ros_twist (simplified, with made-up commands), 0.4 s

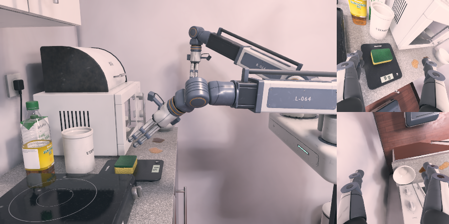R 472 -513 277, 4 0 -100, 15 99 0, 126, tips 0 -75 146, 12 74 147, -12 74 147. L 661 103 180, 67 -50 -55, -36 -86 35, 126, tips 0 75 145, 12 -74 147, -12 -74 147. Camera 535 964 426, 6 -97 -22, -100 -5 -2

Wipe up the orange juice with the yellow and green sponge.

right_twist: {linear: {x: 0.000, y: 0.000, z: 0.000}, angular: {x: 0.00, y: 0.00, z: 0.00}}
right_gripper: {position: 0.126}
right_thumb: {thumb_x: 0.000, thumb_y: 0.000, thumb_z: 0.000}
right_index: {index_x: 0.000, index_y: 0.000, index_z: 0.000}
right_middle: {middle_x: 0.000, middle_y: 0.000, middle_z: 0.000}
left_twist: {linear: {x: 0.070, y: -0.039, z: -0.087}, angular: {x: 0.45, y: 0.40, z: 0.29}}
left_gripper: {position: 0.126}
left_thumb: {thumb_x: 0.000, thumb_y: 0.000, thumb_z: 0.000}
left_index: {index_x: 0.000, index_y: 0.000, index_z: 0.000}
left_middle: {middle_x: 0.000, middle_y: 0.000, middle_z: 0.000}
